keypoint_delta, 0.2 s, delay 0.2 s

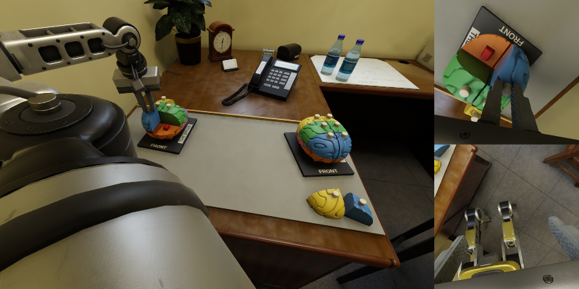R 307 129 -64, 0 100 0, 58 0 -81, 110. L -216 324 492, -2 99 15, -99 1 -15, 14. Base. Head 54 45. Camera 1232, 0 71 71, 100 0 0

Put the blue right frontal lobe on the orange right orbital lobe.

R500500500 L502502505512500503487500499 B500500500
